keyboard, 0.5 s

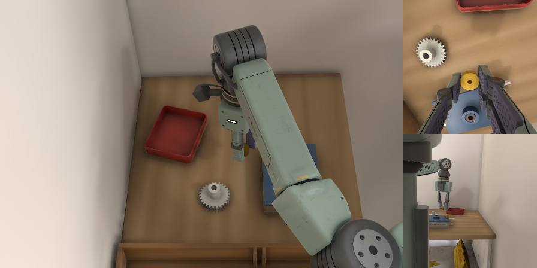R 21 910 694, 1 100 0, 37 0 93, 25. Camera 992, -5 78 62, 100 6 0

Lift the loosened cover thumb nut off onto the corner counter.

> a9 f48 w9 e42 x25
